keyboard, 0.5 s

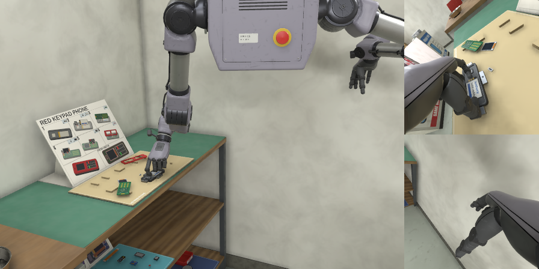R 631 303 1554, 0 100 0, 6 0 100, 96, tips 15 -12 123, 26 105 124, 5 106 125, -16 106 122, -40 102 103. L -209 636 1489, -3 100 0, 29 1 96, 30, tips 15 -16 109, 24 -77 110, 5 -45 63, -12 -43 56, -28 -40 51. Base. Camera 648, -1 30 95, 100 2 0

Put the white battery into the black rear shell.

L> r1 thumb -1 11 2 index 1 -11 3
